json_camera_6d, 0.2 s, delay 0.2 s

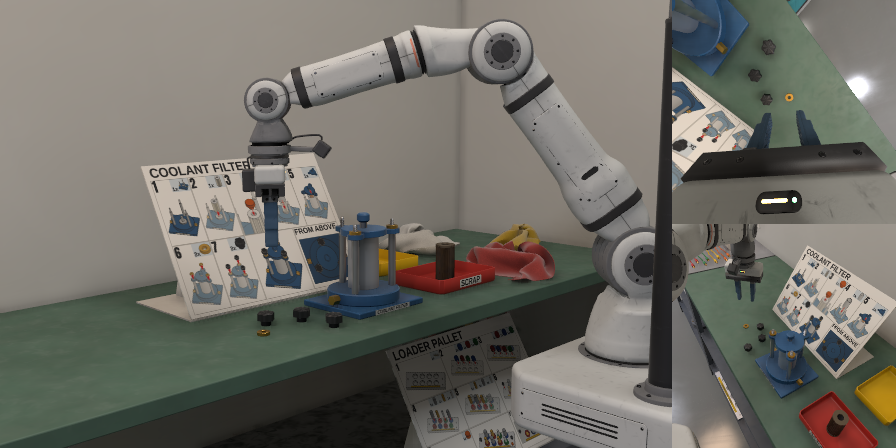R -106 22 1394, 1 99 15, 6 15 -99, 35. Camera 401, -1 -99 -16
{"arm": {"position": [-0.106, 0.022, 1.394], "rotation": [0.998, -0.024, 0.060, 0.062, 0.149, -0.987], "gripper": 0.035}}

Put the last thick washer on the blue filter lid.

{"arm": {"position": [-0.120, 0.131, 1.397], "rotation": [1.000, -0.010, -0.003, -0.002, 0.148, -0.989], "gripper": 0.035}}
